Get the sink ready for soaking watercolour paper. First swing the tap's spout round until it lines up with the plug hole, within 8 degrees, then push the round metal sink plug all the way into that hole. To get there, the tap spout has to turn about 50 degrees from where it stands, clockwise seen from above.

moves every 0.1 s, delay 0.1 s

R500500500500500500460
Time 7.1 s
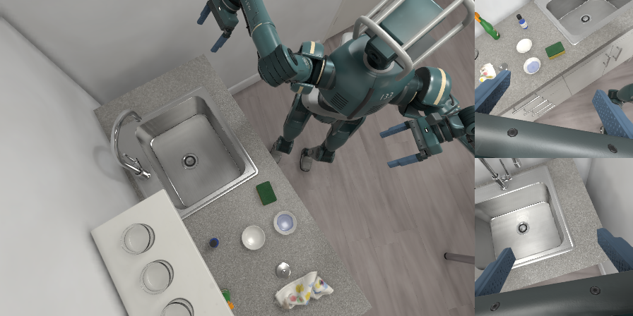C576 R474691406442578476458496591110e528645348 L617691305429568483515538591110e712698294

R493504496499498501500
R483509490498495502500
R472515484497492503500
R464520480497490504500
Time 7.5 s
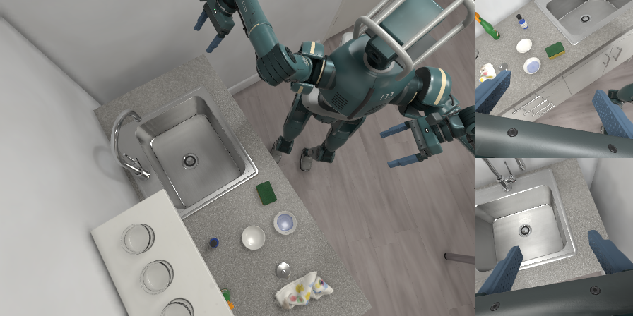C576 R467695402442576470452497587079e526646349 L617691305429568483515538591110e712698294

R460522477496489504500
R459523475496488504500
R458523475497488504500
R459523475497488503500
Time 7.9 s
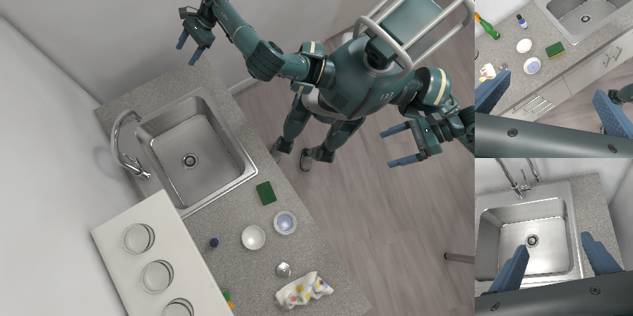C576 R449705392444571456437499578070e517648354 L617691305429568483515538591110e712698294

R460524475498488502500
R460524474499488502500
R461524473500488501500
R462524473501488499500
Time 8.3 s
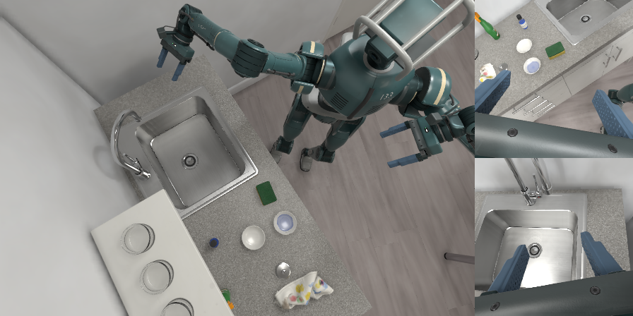C576 R432716381452569445424499565070e507655359 L617691305429568483515538591110e712698294

R463524472502488498500
R464523470503489498500
R466520468503491499500
R469517467502494499500
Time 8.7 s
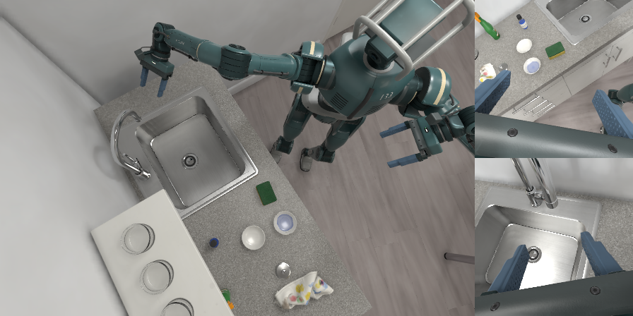C576 R416726368464572441414500551070e497665363 L617691305429568483515538591110e712698294

R474514468501496499500
R478511470501497500500
R482509473501498500500
R486506476
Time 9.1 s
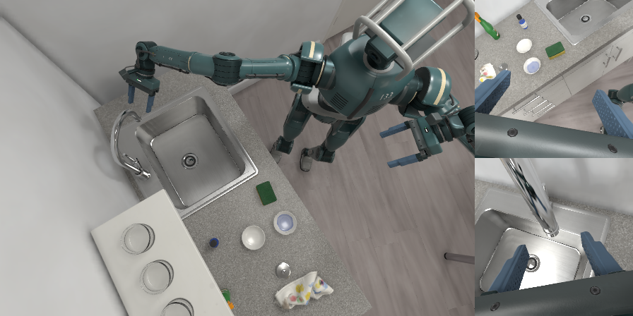C576 R406732355469574440411500546070e492674363 L617691305429568483515538591110e712698294

R489504479
R491503484
R494502490
hold
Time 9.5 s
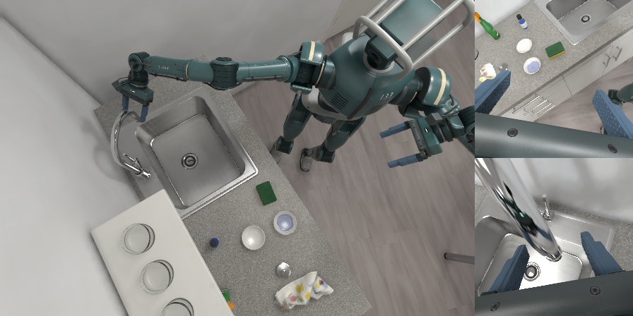C576 R402733348469574440411500546070e491678363 L617691305429568483515538591110e712698294

R500500499
hold
R500500500500500500460
R501500500500500500460
R502500499500500500460
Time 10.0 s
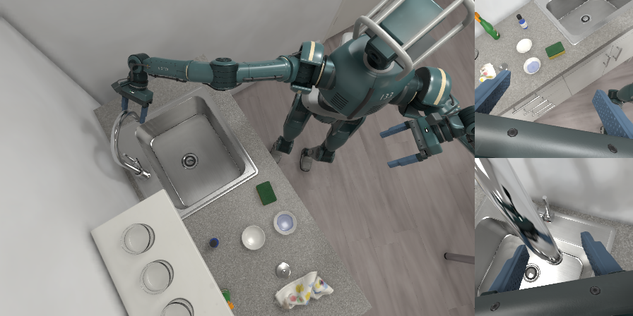C576 R402733348469574440411500546062e491678362 L617691305429568483515538591110e712698294

R503500498500500500460
R502501498500500500460
R501501499500500500460
R501501500
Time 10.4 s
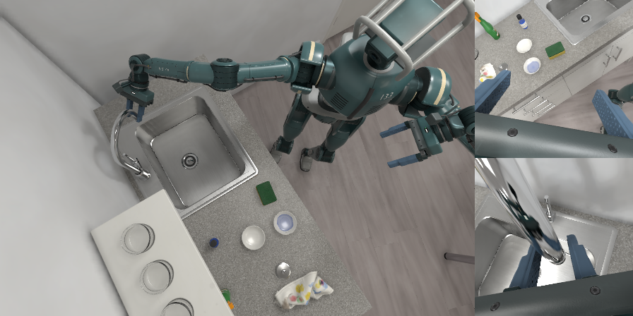C576 R403733347469574440411500546026e491678361 L617691305429568483515538591110e712698294

R507500499
R516500498500501500500
R525500494500501500500
R533500490500501500500
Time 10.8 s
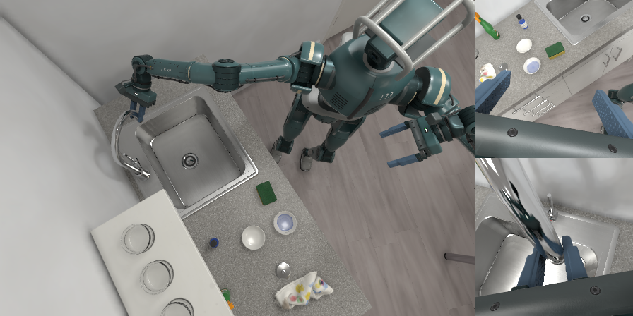C576 R407733346467573440412500548023e496672356 L617691305429568483515538591110e712698294

R537500484501501500500
R538500479501501500500
R536500476501501500500
R532500476501501500500
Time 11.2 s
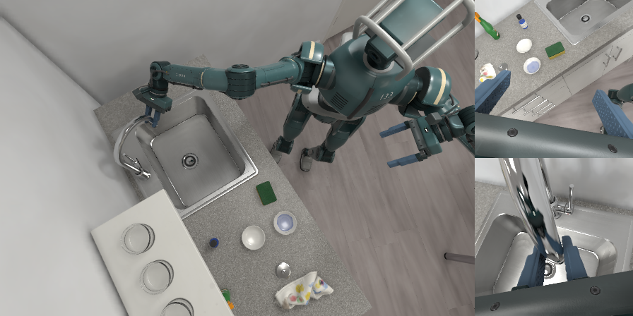C576 R423734339465573441414501551023e509664345 L617691305429568483515538591110e712698294

R526500476
R521500477501500500500
R516499480501501501500
R512499483
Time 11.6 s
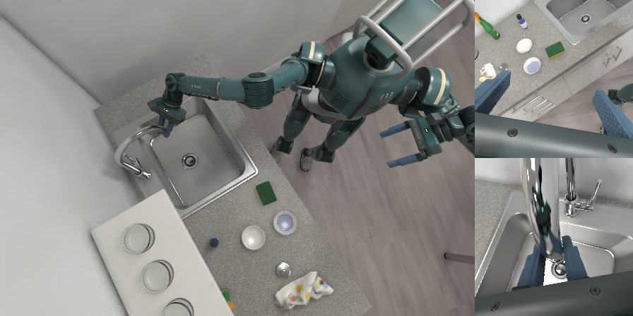C576 R434734329464573442416501554023e519661337 L617691306429568483515538591110e712698294

R508499489
hold
hold
R500499500
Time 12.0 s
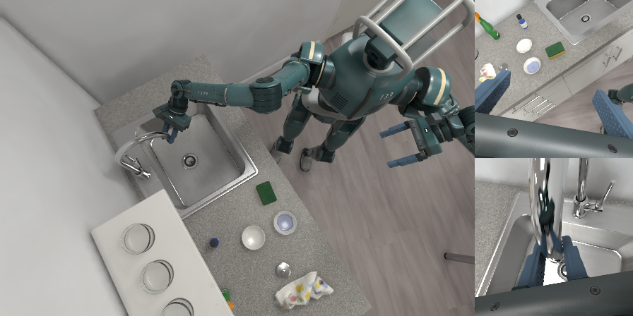C576 R436734325464573442416501554023e521661335 L617691305429568483515538591110e712698294

hold
hold
R500498500
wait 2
R500498499501500501535
hold
R500499500
hold
